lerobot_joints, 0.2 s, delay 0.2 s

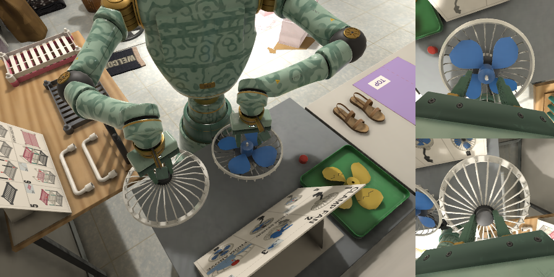R joints 86 27 -68 79 123 -130 65, 563 -168 248, 0 0 -100, 50 -87 0, 36. L joints 92 29 -96 106 114 -100 107, 441 95 165, -1 0 -100, -4 -100 0, 56. Torso joints 324. Base. Camera 948 -54 875, -61 3 -79, 13 99 -7
{"right_j1.pos": 85.9, "right_j2.pos": 27.1, "right_j3.pos": -68.5, "right_j4.pos": 79.1, "right_j5.pos": 123.3, "right_j6.pos": -130.2, "right_j7.pos": 65.5, "right_grip.pos": 33, "left_j1.pos": 91.8, "left_j2.pos": 28.9, "left_j3.pos": -95.8, "left_j4.pos": 105.8, "left_j5.pos": 114.0, "left_j6.pos": -100.4, "left_j7.pos": 106.5, "left_grip.pos": 51, "t1.pos": 323.9, "forward.pos": 0.0, "left.pos": 0.0, "turn_left.pos": 0.0}

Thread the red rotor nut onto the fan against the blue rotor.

{"right_j1.pos": 85.9, "right_j2.pos": 27.1, "right_j3.pos": -68.5, "right_j4.pos": 79.2, "right_j5.pos": 123.3, "right_j6.pos": -130.2, "right_j7.pos": 65.5, "right_grip.pos": 24, "left_j1.pos": 94.0, "left_j2.pos": 41.9, "left_j3.pos": -95.0, "left_j4.pos": 111.8, "left_j5.pos": 116.8, "left_j6.pos": -102.0, "left_j7.pos": 99.8, "left_grip.pos": 51, "t1.pos": 323.9, "forward.pos": -0.2, "left.pos": 0.1, "turn_left.pos": 0.0}
